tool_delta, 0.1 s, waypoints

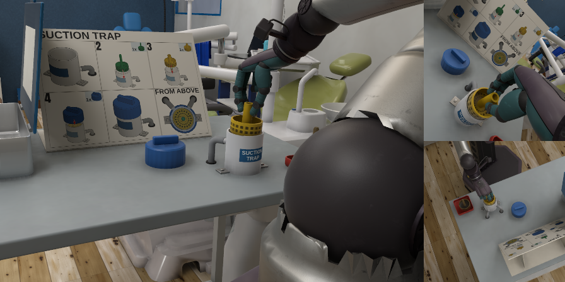R 85 175 831, -9 99 8, -61 -12 79, 13, tips 15 31 124, 24 60 125, 6 58 125, -10 42 60, -21 40 55. Camera 312, 1 29 96, 100 -5 0

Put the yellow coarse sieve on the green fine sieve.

R500502508507500500487t500504499i499497499m500498499r500500500l500500500
